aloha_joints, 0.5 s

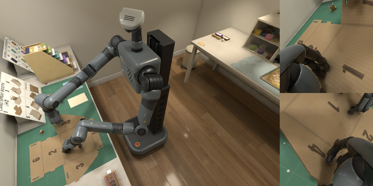R joints 57 12 -38 59 45 -92 -48, 645 -80 878, 3 -54 -84, 6 84 -53, 26, tips 18 18 107, 27 76 109, 6 44 75, -13 41 66. L joints 18 19 -21 95 23 -68 3, 606 156 819, -2 1 -100, -91 41 2, 54, tips 17 -13 124, 27 -86 125, 6 -80 124, -16 -81 121. Torso joints 669. Base. Camera 380 702 1786, -29 -59 -75, -89 46 -2
[0.308, 0.335, -0.364, 1.660, 0.397, -1.183, 0.059, 0.56, 0.017, -0.013, 0.124, 0.027, -0.086, 0.125, 0.006, -0.080, 0.124, -0.016, -0.081, 0.121, 0.987, 0.217, -0.668, 1.034, 0.791, -1.599, -0.835, 0.27, 0.018, 0.018, 0.107, 0.027, 0.076, 0.109, 0.006, 0.044, 0.075, -0.013, 0.041, 0.066, 0.669, 0.000, 0.000, 0.000]

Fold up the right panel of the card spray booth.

[0.322, 0.331, -0.373, 1.615, 0.403, -1.192, 0.057, 0.58, 0.017, -0.013, 0.124, 0.027, -0.083, 0.125, 0.006, -0.084, 0.125, -0.016, -0.080, 0.121, 0.863, 0.290, -0.492, 1.101, 0.957, -1.498, -0.992, 0.25, 0.017, 0.018, 0.106, 0.026, 0.076, 0.109, 0.006, 0.044, 0.075, -0.013, 0.041, 0.066, 0.668, 0.000, 0.000, 0.000]
